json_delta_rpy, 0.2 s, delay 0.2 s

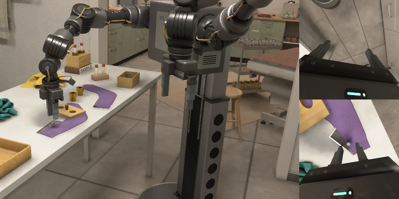R 627 -76 62, 0 0 -100, -19 98 0, 38. L 407 467 283, 0 0 -100, 0 100 0, 110. Base. Camera 940 1197 601, -49 -80 -34, -86 50 5

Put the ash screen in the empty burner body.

{"right": {"position": {"x": 0.4, "y": -0.5, "z": -5.7}}}
